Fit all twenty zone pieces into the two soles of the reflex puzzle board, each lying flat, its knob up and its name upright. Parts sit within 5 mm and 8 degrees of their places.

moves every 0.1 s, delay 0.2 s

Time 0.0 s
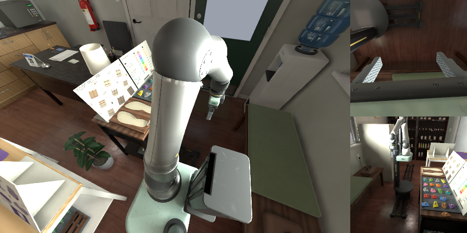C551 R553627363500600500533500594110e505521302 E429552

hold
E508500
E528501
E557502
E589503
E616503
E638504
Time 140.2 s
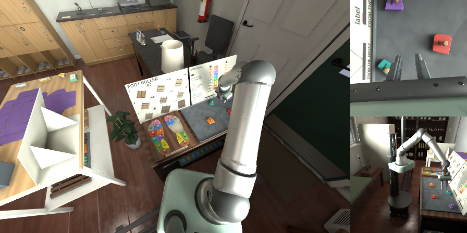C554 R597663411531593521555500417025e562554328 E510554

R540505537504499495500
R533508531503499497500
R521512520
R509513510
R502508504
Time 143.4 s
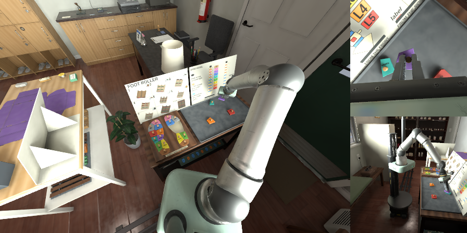C554 R594661415513588546596500474011e578551319 E510554

R453500468500459501500e552517471
R454499468500460501500e548524476
R453499468500460501500
R454500468500459501500
R454500468500459501500
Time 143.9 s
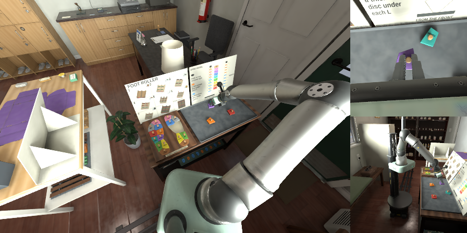C554 R568661397477588542587500549011e602555303 E510554

R454500468500460501500
R453500467499460501500
R453501467499460500500
R454501467500460500500e497527523
R454500467500460501500
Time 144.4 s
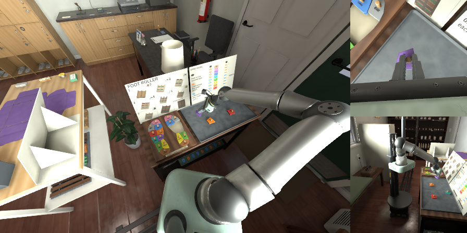C554 R542660379454588514529500596011e614570302 E510554

R454500467499460501500
R453501467499462500500
R457502469500472500500
R463503473500483500500
R474506481500492500500e486505514
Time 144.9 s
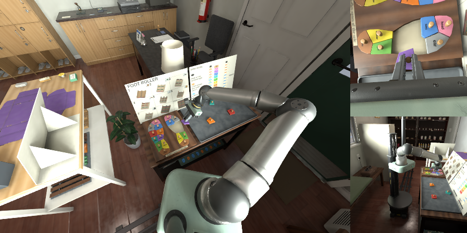C554 R516660360457588478454500589011e607581318 E510554

R485508490500497500500
R494505496
hold
hold
hold
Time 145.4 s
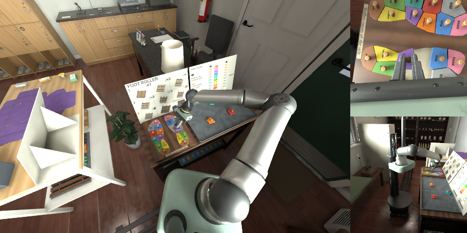C554 R504663351462588471440500580011e600583325 E510554

R501506500
R501512501
R501514501
R501514501
R500512500
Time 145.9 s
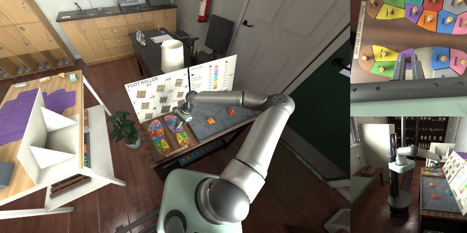C554 R504667352462588471440500580011e600584325 E510554

R500509499
R500508499
R500507498
hold
R500501499
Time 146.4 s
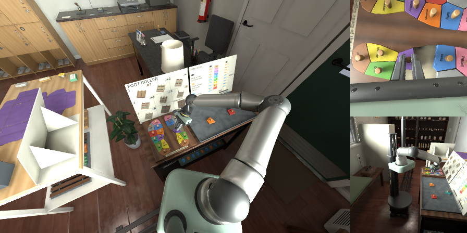C554 R504672351462588471440500580011e600587327 E510554

hold
hold
R500500500500500500514
hold
hold
hold
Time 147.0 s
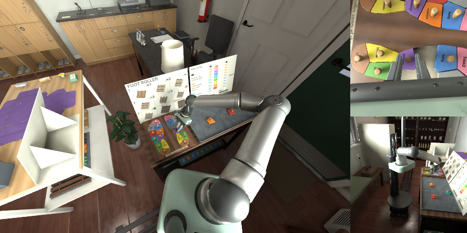C554 R504673351462588472440500580025e600587327 E510554

R500496500
R500489500
R506482505500501500500
R516477515501503499500
R528480525502508497500e511487486
R537489534504515494500e511485484
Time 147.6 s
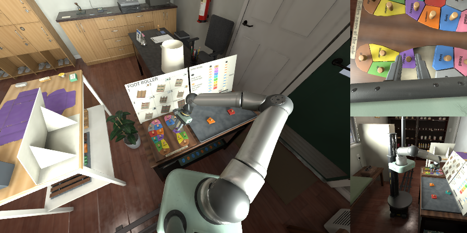C554 R505668352462588472440500580025e601585325 E510554

R543496540504519492500e508484485
R545499541504519491500e503485489
R546500541503519491500
R545501540503519491500
R545500541502519490500
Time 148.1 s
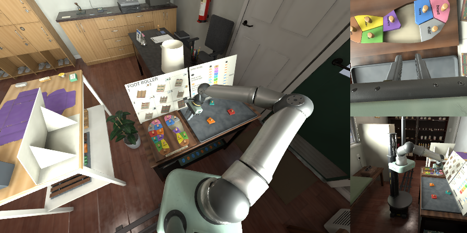C554 R525662370467593487465500594025e605577318 E510554

R545500541501519490500e492494504
R545500540501519490500e491498508
R546501540500520490500e489501511
R545501540499520490500e485505515
R545502541499519490500e483510519
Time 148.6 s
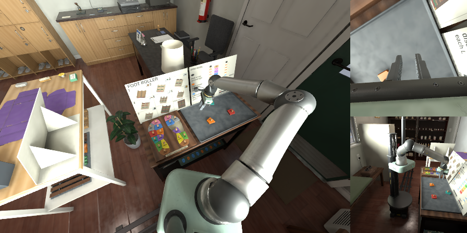C554 R551663393482598500501501600025e602573318 E510554

R542505538499517491500e484516520
R537509533499513493500e486522520
R527513524499507495500
R514516513500503498500
R504513506500501499500
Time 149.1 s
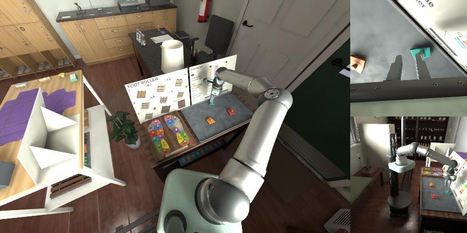C554 R575665413498600500534500594025e594580328 E510554

R501506502
hold
hold
hold
R500507500
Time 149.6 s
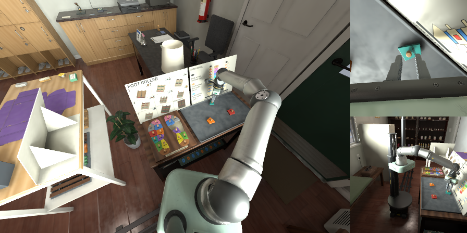C554 R579669417500600500536500593025e592585332 E510554

R501514500
R501516500
R500513500
R500508500
R500505500500500500475
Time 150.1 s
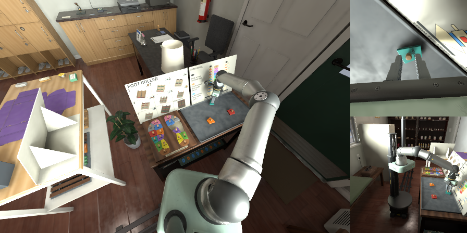C554 R579674417500600500536500593025e592587332 E510554

R500503499
hold
hold
R500500500
R500493500
R499483499500501500500
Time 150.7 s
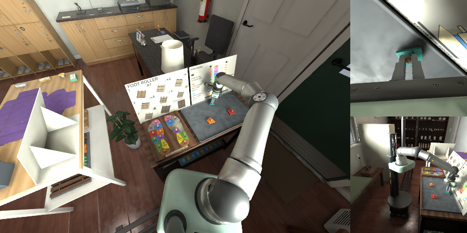C554 R579676417500600500536500593011e592589333 E510554

R494470494500505500500
R487464487500512500500e502471488
R477473478500525500500e501467486
R469486472500536500500
R466495469500541501500
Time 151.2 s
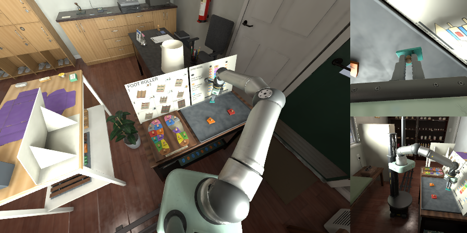C554 R576665414500600500545500589011e592580329 E510554

R466498469499542501500
R466500469499542501500e484472491
R466500469500542500500e481472491
R467500468500542500500e477472491
R466499469499542501500e474473491
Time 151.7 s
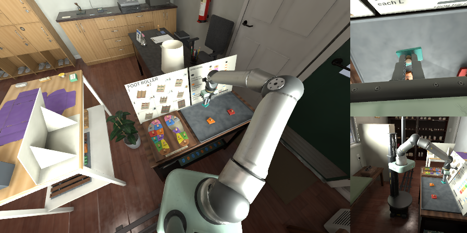C554 R558662398500600500594500534011e587561323 E510554

R466499469499542501500e472475491
R466500469500542500500e470476491
R466500469500542500500
R467500469500542500500
R467500469500543500500
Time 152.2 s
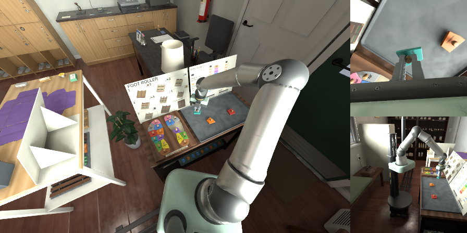C554 R539661380500600500590500455011e571546318 E510554

R466500468499542501500
R466501468499537501500e471486490
R468503470500529500500e473490491
R476506478500517500500
R486508487500507500500
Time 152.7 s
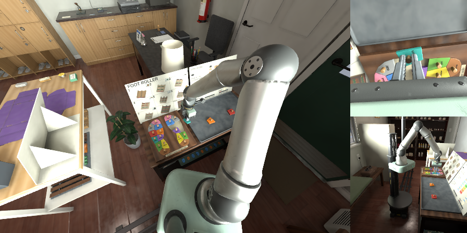C554 R520662363500600500532500405011e553536312 E510554

R495505495
R498502498
R500500500
hold
R500501501
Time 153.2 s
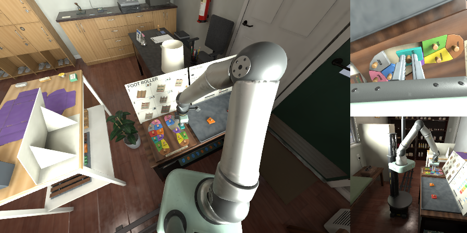C554 R513664356500600500516500401011e546535311 E510554

R500506500
R500511500500499501500
R499514499
R499514500
R500512500
